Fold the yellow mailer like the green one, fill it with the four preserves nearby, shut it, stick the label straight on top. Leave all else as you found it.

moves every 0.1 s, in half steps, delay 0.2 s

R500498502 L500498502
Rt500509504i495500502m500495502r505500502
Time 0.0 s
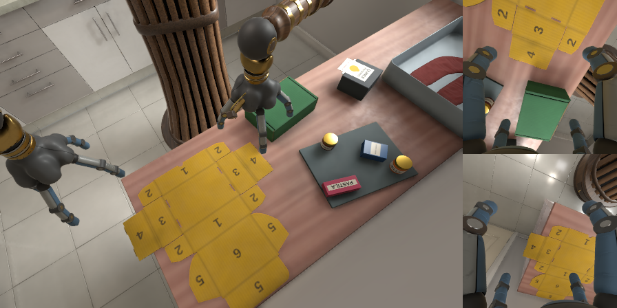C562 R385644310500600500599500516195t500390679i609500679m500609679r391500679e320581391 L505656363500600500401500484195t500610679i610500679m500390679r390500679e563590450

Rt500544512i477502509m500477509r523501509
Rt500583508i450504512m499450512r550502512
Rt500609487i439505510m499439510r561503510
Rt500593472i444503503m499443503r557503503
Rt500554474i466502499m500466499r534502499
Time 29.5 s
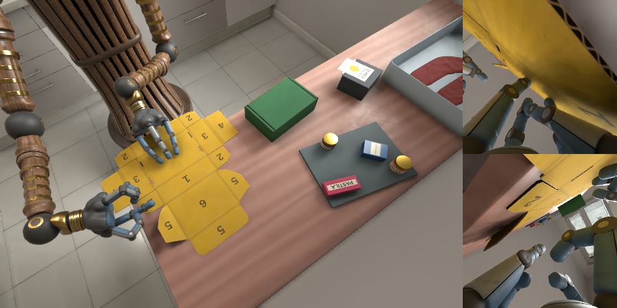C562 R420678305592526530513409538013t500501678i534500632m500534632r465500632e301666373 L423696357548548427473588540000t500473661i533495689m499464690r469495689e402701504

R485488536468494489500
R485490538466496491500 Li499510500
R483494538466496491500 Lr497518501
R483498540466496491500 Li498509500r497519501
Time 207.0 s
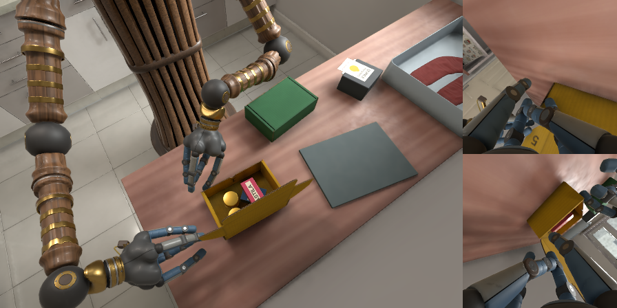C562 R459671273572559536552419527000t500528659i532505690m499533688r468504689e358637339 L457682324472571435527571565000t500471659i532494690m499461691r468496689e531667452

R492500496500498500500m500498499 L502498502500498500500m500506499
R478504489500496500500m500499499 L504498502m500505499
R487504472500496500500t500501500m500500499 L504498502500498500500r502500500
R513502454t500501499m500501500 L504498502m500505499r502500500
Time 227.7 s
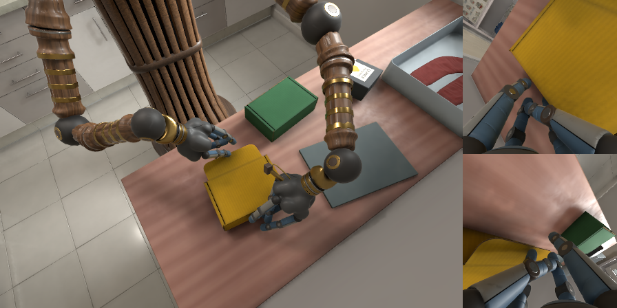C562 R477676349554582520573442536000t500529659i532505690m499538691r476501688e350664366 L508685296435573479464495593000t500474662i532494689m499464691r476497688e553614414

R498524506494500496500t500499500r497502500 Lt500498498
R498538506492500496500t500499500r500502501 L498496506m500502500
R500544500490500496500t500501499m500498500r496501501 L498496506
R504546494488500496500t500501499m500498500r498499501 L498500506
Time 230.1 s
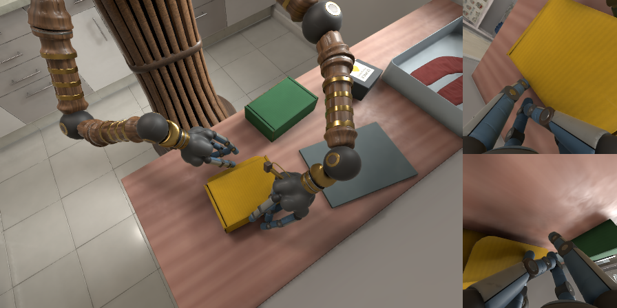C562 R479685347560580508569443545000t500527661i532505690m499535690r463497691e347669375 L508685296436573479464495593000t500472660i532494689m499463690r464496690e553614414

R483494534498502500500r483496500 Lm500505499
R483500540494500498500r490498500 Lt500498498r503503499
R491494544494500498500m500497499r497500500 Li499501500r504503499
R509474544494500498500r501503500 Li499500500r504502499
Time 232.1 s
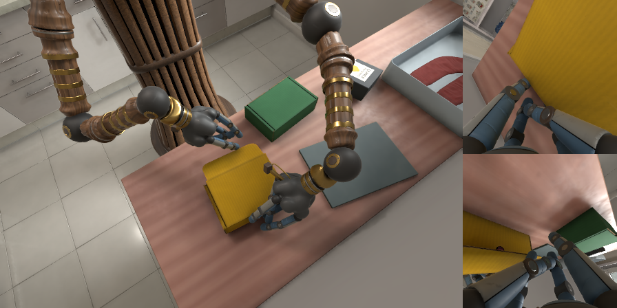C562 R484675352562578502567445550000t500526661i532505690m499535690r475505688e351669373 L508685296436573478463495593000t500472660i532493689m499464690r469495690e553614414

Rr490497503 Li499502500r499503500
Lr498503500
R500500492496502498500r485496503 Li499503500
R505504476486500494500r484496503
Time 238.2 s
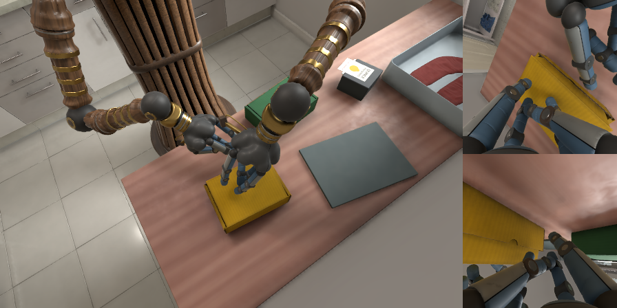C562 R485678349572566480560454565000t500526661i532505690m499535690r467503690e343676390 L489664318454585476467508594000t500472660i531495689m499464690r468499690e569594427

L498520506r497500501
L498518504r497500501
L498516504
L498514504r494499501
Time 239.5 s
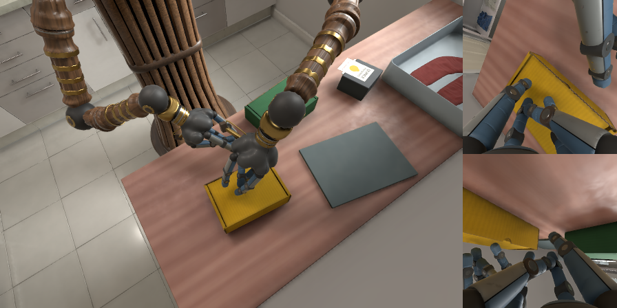C562 R484677351572566481560454565000t500526661i532505690m499535690r468503690e343676390 L489671319454586476467508594000t500472660i531495689m499464690r472497689e569598428

R496500500 Lr488499501
Lr487499501
R498498500 Lr486499501
Lr485499501
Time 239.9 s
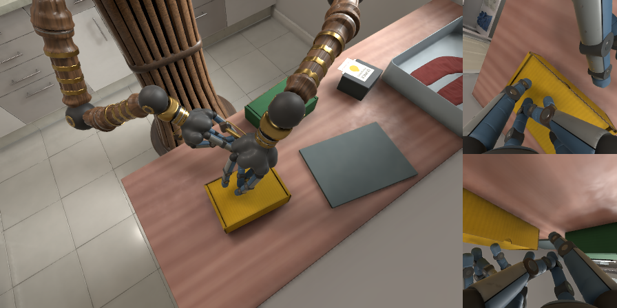C562 R484677351572566480560454565000t500526661i532505690m499535690r468503690e342676390 L489672319454586476467508594000t500472660i531495689m499464690r473497689e569598428

Lr484499501
R486490496506500500500 L496498502498502502500r485499500
R456466485518500504500 L498484504496506502500r481499502
R429448476528500505500 L500472508494508500500r487499502e506490506
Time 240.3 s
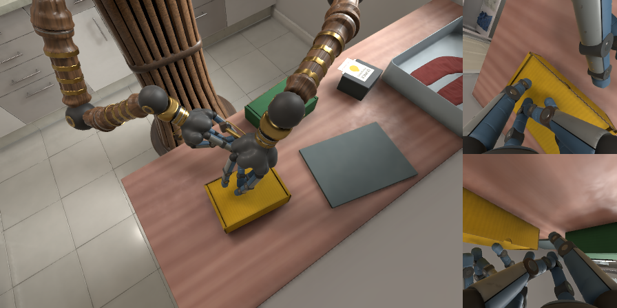C562 R483677351572567482560453564000t500526661i532505690m499535690r468503690e342676389 L489671319454585476468508594000t500472660i531495689m499464690r467496688e569598428

R423446472532500507500 L502464512494508500500e510482510
R423452468530500507500 L504462514492508500500r508500501
R425458464522498505500 L508464514490508500500r512501500
R425462462516496504500 L510466516488508498500r512501500
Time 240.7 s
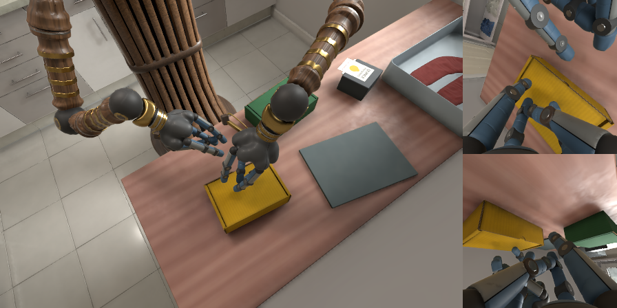C562 R467666344568573496563443552000t500526661i532505690m499535690r468503690e336670380 L489665321452584475473513595000t500472660i531495689m499464690r455496690e572595431

R425462458514496504500 L514468520486508496500
R425464452514496504500 L521468522484508494500r504500499
R427466448514496504500 L529468523482508494500
R429466444514496504500 L537468527480508494500r501500500e523492551
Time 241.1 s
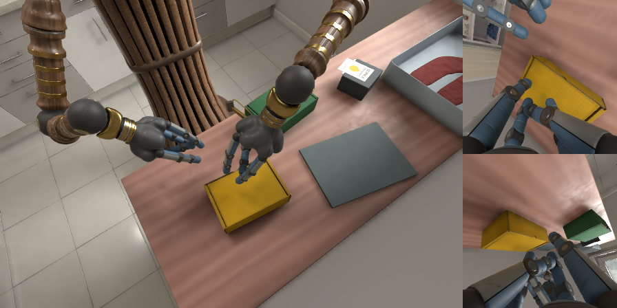C562 R450658335566575506564439547000t500526661i532505690m499535690r468503690e327662374 L493658325453583469480524595000t500472660i531495689m499464690r467496690e576594439

R431468442514496504500 L543470529480508494500
R430472438514498504500e469448461 L549470533482508494500
R430474434514498504500 L555470535482508494500
R432476430514496504500 L559470535482508492500
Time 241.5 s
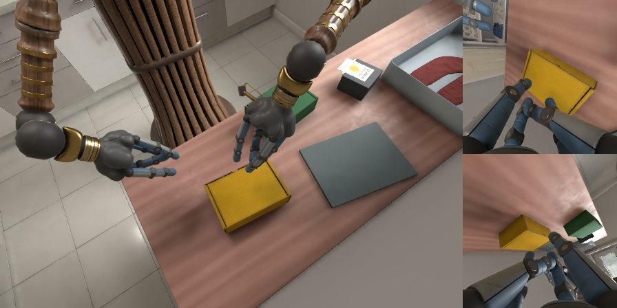C562 R434651322564575516564436542000t500526661i532505690m499535690r468503690e320652366 L503651331455579459487539591000t500472660i531495689m499464690r467496690e581592453

R434480428514496506500 L565472536482508492500e516506576
R434484424512498506500 L571472538482508494500e514508584
R434488420512498504500 L577472542482508494500e508514582
R446490431510498504500 L579472546482508494500e504518586
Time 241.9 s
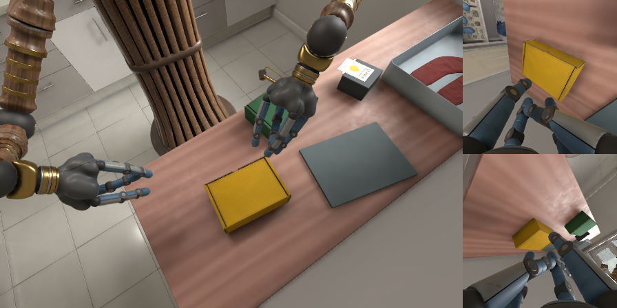C562 R419647305561575526565434536000t500526661i532505690m499535690r468503690e316641357 L517644338456575450495553585000t500472660i531495689m499464690r468496690e585594471

R473494465 L585472546482508494500e498524584
R494498494500500502500 L573478540484506494500e496520570
L539488523
hold
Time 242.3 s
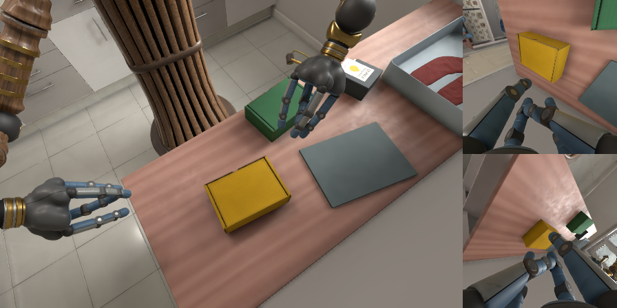C562 R412646295560574531566433534000t500526661i532505690m499535690r468503690e315635352 L533639347457570443502563577000t500472660i531495689m499464690r468496690e585597487

hold
L496500498500500500500
hold
hold
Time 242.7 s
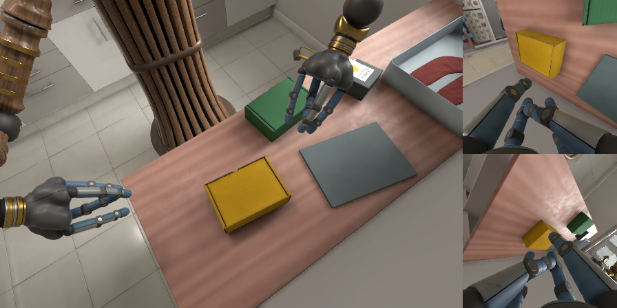C562 R412646295559574531566433534000t500526661i532505690m499535690r468503690e315635352 L536638348457569442503565576000t500472660i531495689m499464690r468496690e585598492

hold
hold
R500500502
hold
hold
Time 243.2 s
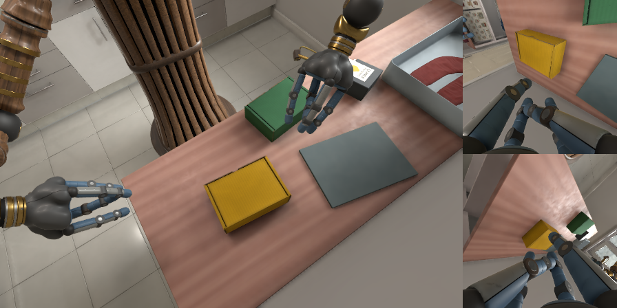C562 R412646296559574531566433534000t500526661i532505690m499535690r468503690e315635352 L536638348457569442503565576000t500472660i531495689m499464690r468496690e585598492

Li501500500m500500501
Lt500511509i509500502m500492502r492500501
Lt500546526i533502502m500470501r468502501
Lt500584530i553504498m501447495r450503498
Lt500611513i560504491m501438488r440503492
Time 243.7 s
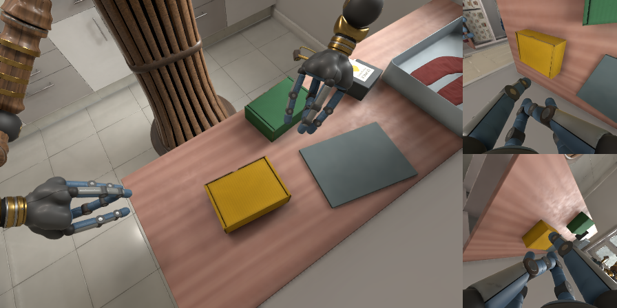C562 R412646296559574531566433534000t500526661i532505690m499535690r468503690e315635352 L536638348457569442503565576000t500478665i536495690m499459691r464496690e585598492

Lt500589496i552503487r448502487
Lt500551490m500473491
Lt500524491m500488495
hold
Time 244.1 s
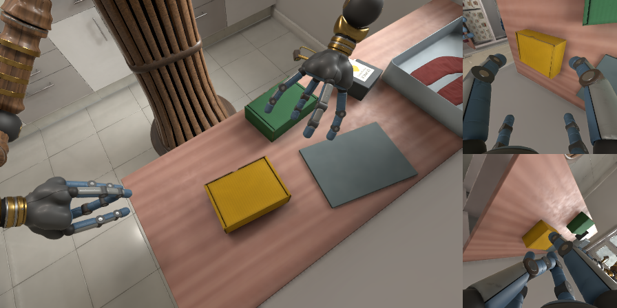C562 R412646296559574531566433534000t500526661i532505690m499535690r468503690e315635352 L536638348457569442503565576184t500599683i604500681m500396681r397500681e585598492

Lt500503497i500500499m500499499r500500499
L502500502500490508500t500494499i493500500m500506500r507500500
L506500502502480516500t500488500i488500500m500512500r513500500
R500498504 L506500504502474520500t500488500i488500500m500511500r512500500
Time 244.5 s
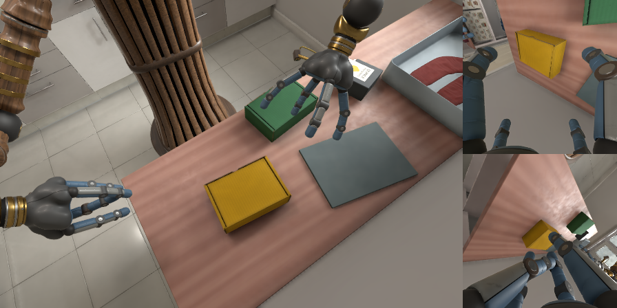C562 R412646296559574531566433534000t500526661i532505690m499535690r468503690e315635352 L536638348457569442501565576195t500608679i608500679m500391679r392500679e585598492

L506500504503472522500t500492500i489500500m500510500r512500500
L508500504503472522500t500495500i488500500m500511500r512500500e494516520
L506500502503474522500t500496500i488500500m500511500r512500500e494514516
L506500502502474520500t500495500i488500500m500511500r512500500
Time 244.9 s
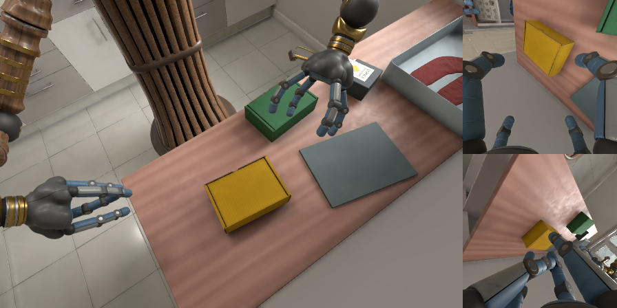C562 R413646296559574530566433534000t500526661i532505690m499535690r468503690e315635352 L538638348459563434472560575167t500594679i592500679m500407679r410500679e583603498

L506500502502472520500t500493500i488500500m500511500r512500500
L506500502502472520500t500492500i488500500m500511500r512500500
L506500502503474522500t500491500i488500500m500511500r512500500e494514514
L506500502503474522500t500491500i488500500m500511500r512500500
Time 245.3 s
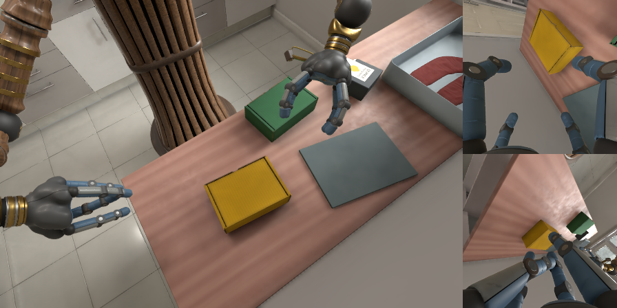C562 R413646296559574531566433534000t500526661i532505690m499535690r468503690e315635353 L540638348464558427448552567145t500586679i577500679m500421679r424500679e581606502

L508500502502472520500t500491500i488500500m500511500r512500500
L508500502502472520500t500491500i488500500m500512500r512500500
L506500502502472520500t500491500i488500500m500512500r512500500
L506500502502472520500t500489500i488500500m500512500r512500500
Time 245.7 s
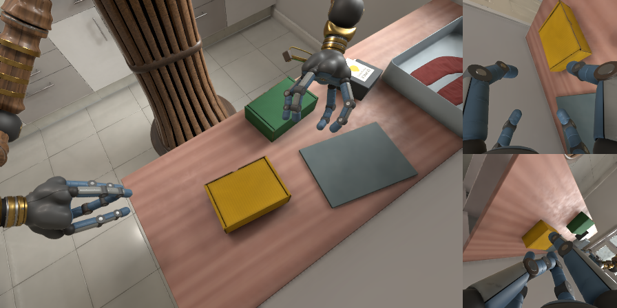C562 R413646296559574531566433534000t500526661i532505690m499535690r468503690e315635352 L542639348471554421427540555121t500574679i563500679m500434679r438500679e579610506

L508500502502472520500t500488500i488500500m500513500r512500500e486534504
L506500502501474522500t500488500i488500500m500513500r512500500e484536502
L506498500501474522500t500488500i488500500m500513500r512500500
L506498500502472520500t500488500i487500500m500513500r512500500
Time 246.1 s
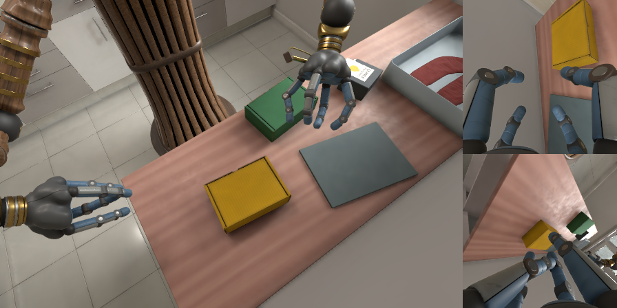C562 R413646296559574531566433534000t500526661i532505690m499535690r468503690e315635352 L544639348479552417411526538092t500560679i549500679m500449679r452500679e576618508

L506500502504472520500t500487500i487500500m500513500r512500500
L506500502501474522500t500487500i488500500m500513500r511500500
L508500500499474522500t500487500i494500500m500507500r506500500
L508502502497474522500t500487500i496500500m500506500r504500500e466556495
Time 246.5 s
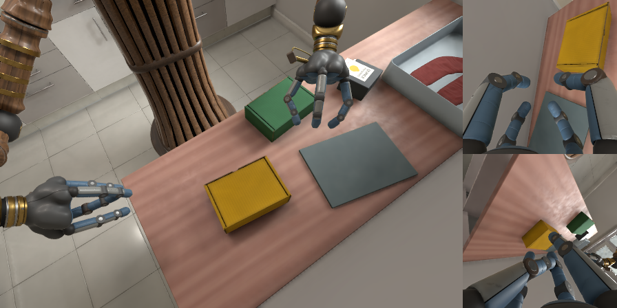C562 R413646296559574531566433534000t500526661i532505690m499535690r468503690e315635352 L546639347488550414402509519061t500545679i534500679m500464680r466500679e570629507

L506500502495474522500t500499500i496500499m500504499r503500499e462558497
L506500502493474522500t500497498i492500497m500509497r508500497
L508500500493476524500t500496500i499500500m500501500r501500500
L508500500493476524500t500496499i498500499m500503499r502500499
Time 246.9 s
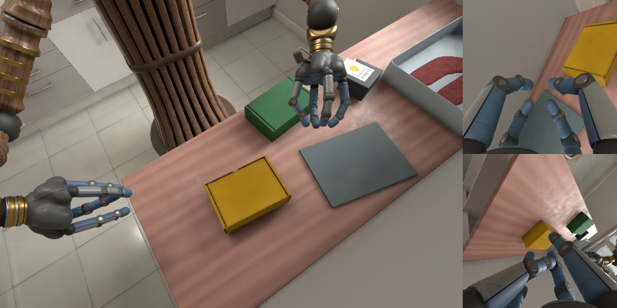C562 R413646296559574531566433534000t500526661i532505690m499535690r468503690e315635352 L548639347497546411400492499046t500536679i528500678m500471679r472500678e561643507

L508500500493474522500t500495499i495500498m500505498r504500498
L506502502495474522500t500498501i502500501m500498501r498500501e450556481
L506502500495476522500t500498500i499500500m500501500r501500500
L508500500493476522500t500499501i505500502m500495502r495500502
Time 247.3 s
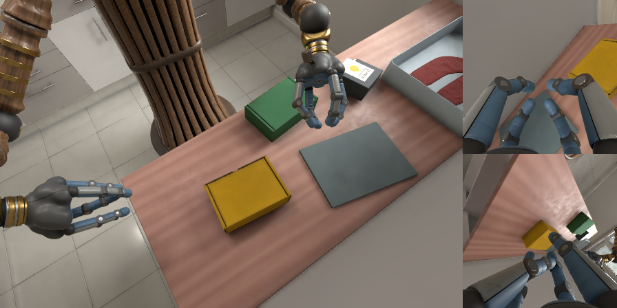C562 R413646296559574531566433534000t500526661i532505690m499535690r468503690e315635352 L551640347506541409406473481036t500530678i525500677m500475677r475500677e550656504

L508500500493474524500r497500501
L508500500493474524500
L508500500493474522500m500499500e449538469
L510500500495474522500e451534469
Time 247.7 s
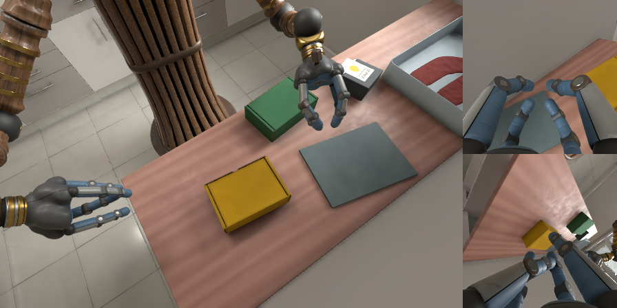C562 R412646296559574531566433534000t500526661i532505690m499535690r468503690e315635352 L553640346516539409418454466039t500529679i529500679m500471679r471500679e537668499

L510500500495476522500e449532463
L508500500493476522500e451530463
L508500500493474522500e457526465
R500498502 L506500502496482514500e471516475
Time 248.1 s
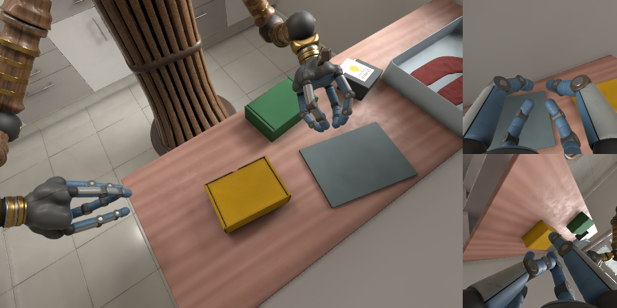C562 R412646296559574531566433534000t500526661i532505690m499535690r468503690e315635352 L556640346526538411435439455039t500529679i529500679m500471679r471500679e526675492

L502498502498494504500
hold
L500498504500500500500
hold
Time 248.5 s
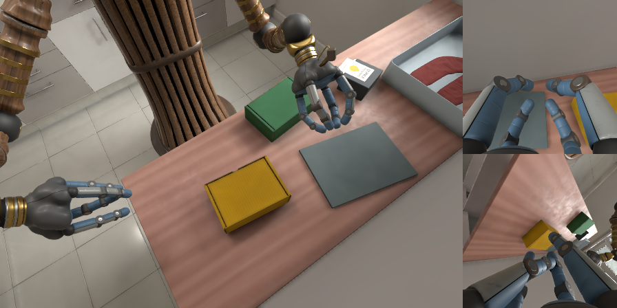C562 R412646296559574531566433534000t500526661i532505690m499535690r468503690e315635352 L556640346531538413443434451039t500529679i529500679m500471679r471500679e522677489

hold
B497500506
B492500518
B486500532
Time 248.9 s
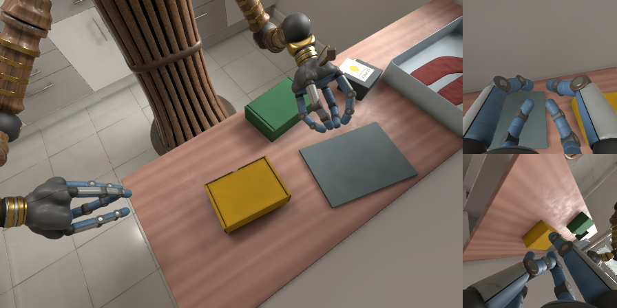C562 R413646296559574531566433534000t500526661i532505690m499535690r468503690e316635352 L557640347531538413443434451039t500529679i529500679m500471679r471500679e522677490

R502494508500500500500 B480499544
L502498506 B474499555
B471498564
R500498502 B469498569
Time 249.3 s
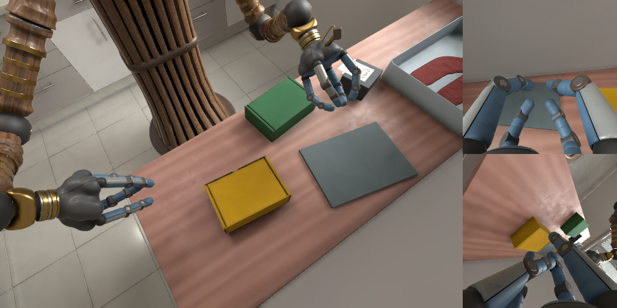C562 R433646305555574539561433542000t500526661i532505690m499535690r468503690e329635348 L569640374542538418450434444039t500529679i529500679m500471679r471500679e515677512

R500500500 B468498570
B469498569
B472498565
B475498558
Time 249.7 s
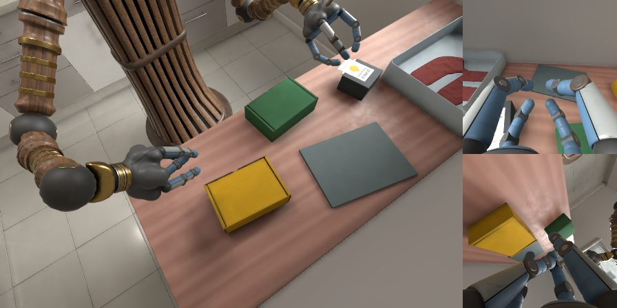C562 R459646323546574548552433553000t500526661i532505690m499535690r468503690e346635346 L579640417557538427461434435039t500529679i529500679m500471679r471500679e503677537

B479499548
B484500536
B490500522
B496500509
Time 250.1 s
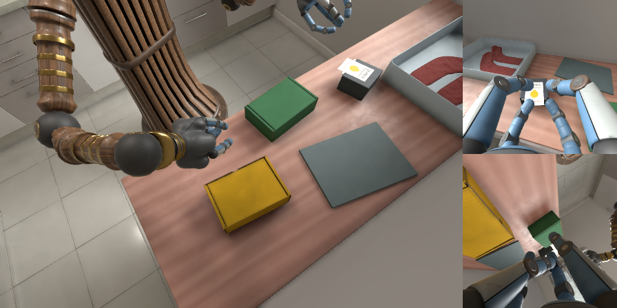C562 R478646342538574555542433561000t500526661i532505690m499535690r468503690e365635345 L581640455568538438473434430039t500529679i529500679m500471679r471500679e485677562

hold
hold
hold
hold
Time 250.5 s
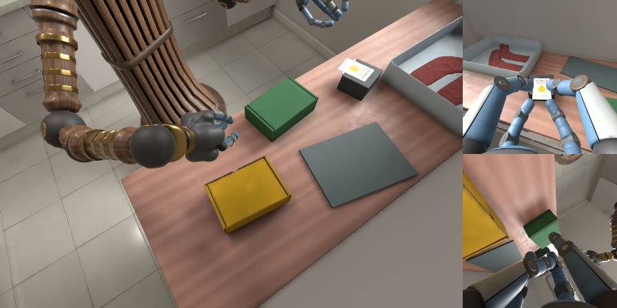C562 R481646345536574556541433562000t500526661i532505690m499535690r468503690e369635346 L581640460570538440475434429039t500529679i529500679m500471679r471500679e480677567

hold
hold
hold
L498504502
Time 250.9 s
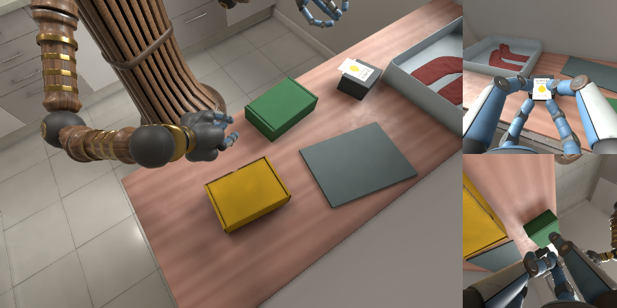C562 R481646345536574556540433562000t500526661i532505690m499535690r468503690e369635346 L581640461570538440475434429039t500529679i529500679m500471679r471500679e480677567

L496532500
L492560500498500498500e431528478
L492572496e423526480
L494574494498500498500e452510509
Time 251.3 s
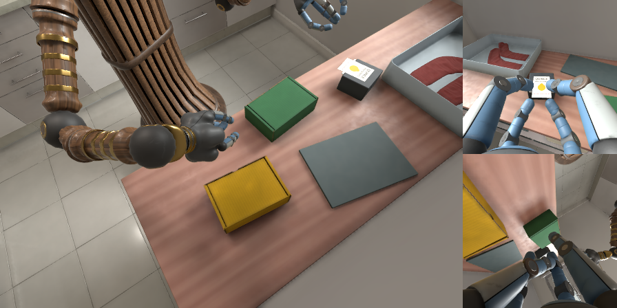C562 R481646345536574556540433562000t500526661i532505690m499535690r468503690e369635346 L580647460570537439474434429039t500529679i529500679m500471679r471500679e472680565

L498574492500500498500e481498534
L504570492500500498500e495494534
L510562488498502498500e511488532
L518556486e516490518
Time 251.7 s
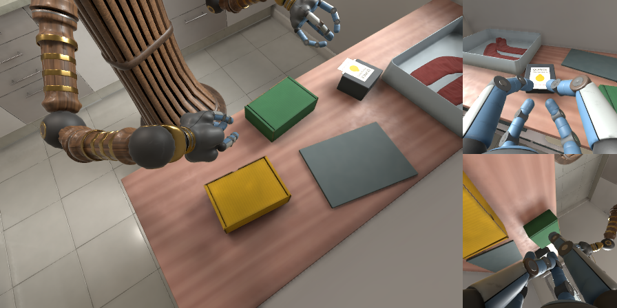C562 R481646345536574556540433562000t500526661i532505690m499535690r468503690e369635346 L580663458571535439473434430039t500529679i529500679m500471679r471500679e464681569

L518540490e510498500
Le504502496
hold
hold
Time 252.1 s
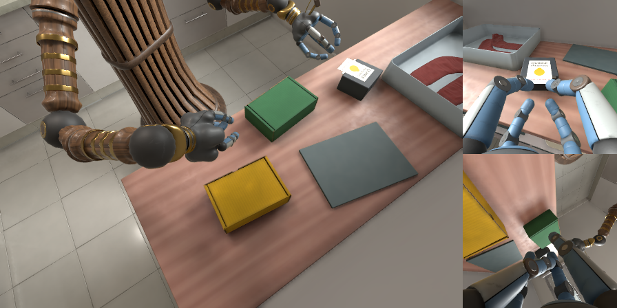C562 R481646345536574556540433562000t500526661i532505690m499535690r468503690e369635346 L584672455571534438472434431039t500529679i529500679m500471679r471500679e466680571

hold
hold
L500500502
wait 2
L500498504
hold
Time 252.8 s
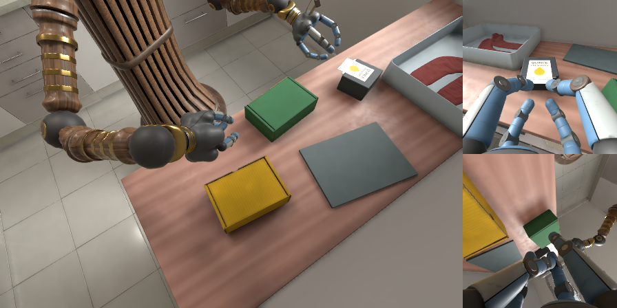C562 R481646345536574556540433562000t500526661i532505690m499535690r468503690e369635346 L584672455571535438472434431039t500529679i529500679m500471679r471500679e466680571

hold
L510516492498500498500
L522534483496500496500
L526536481e510502482
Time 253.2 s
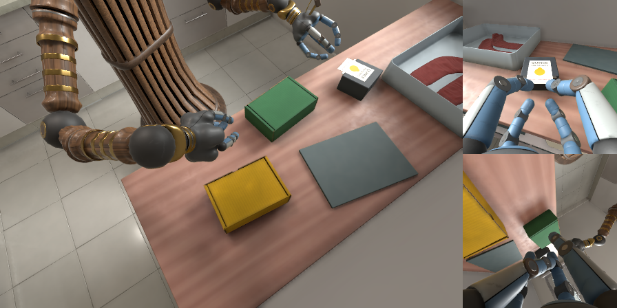C562 R481646345536574556540433562000t500526661i532505690m499535690r468503690e369635346 L585673455571534438472434431039t500529679i529500679m500471679r471500679e466680570

L524528481498500496500
L522516481
L522508483498500498500
L522504483
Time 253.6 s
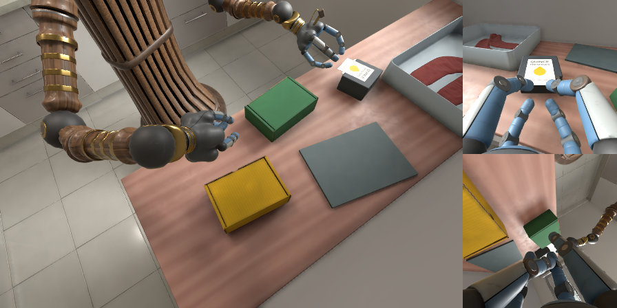C562 R481646345536574556540433562000t500526661i532505690m499535690r468503690e369635346 L591680450572531438470433432039t500529679i529500679m500471679r471500679e468681566

L520502484
L520502486
L518500488
L510498494
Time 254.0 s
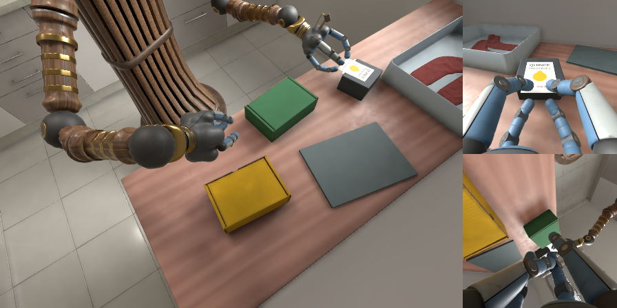C562 R481646345536574556540433562000t500526661i532505690m499535690r468503690e369635346 L596681445572531437470433432039t500529679i529500679m500471679r471500679e473680562

hold
hold
Lt500497500i497500500m500503500r503500500
Lt500495500i495500500m500505500r505500500
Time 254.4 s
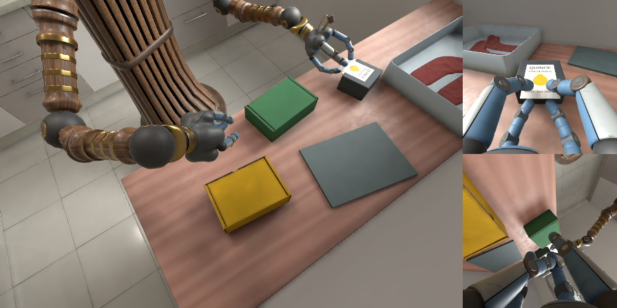C562 R481646345536574556540433562000t500526661i532505690m499535690r468503690e369635346 L597681444572531437470433432039t500529679i529500679m500471679r471500679e474680561

Lt500495500i495500500m500505500
Lt500495500i494500500m500505500r505500500
Lt500495500i494500500m500505500r505500500
Lt500495500i494500500m500505500r505500500
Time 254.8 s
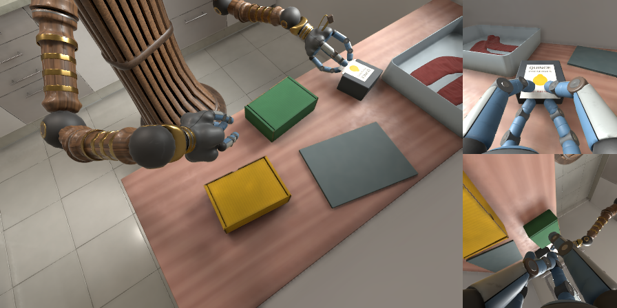C562 R481646345536574556540433562000t500526661i532505690m499535690r468503690e369635346 L597681444572531437470433432029t500524679i524500679m500475679r475500679e474680561

Lt500495500i494500500m500506500r505500500
Lt500495500i494500500m500506500r505500500
Lt500495500i494500500m500506500r505500500
Lt500495500i494500500m500506500r506500500
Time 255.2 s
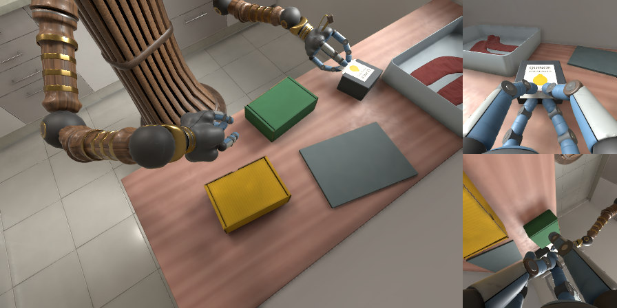C562 R481646345536574556540433562000t500526661i532505690m499535690r468503690e369635346 L597681444572531437470433432016t500518679i518500680m500482679r481500679e474680561

Lt500494499i493500499m500506499r506500499
Lt500494499i495500499m500507499r506500499
Lt500500499i499500499m500507499r506500500
Lt500498499i495500498m501504498r503500499
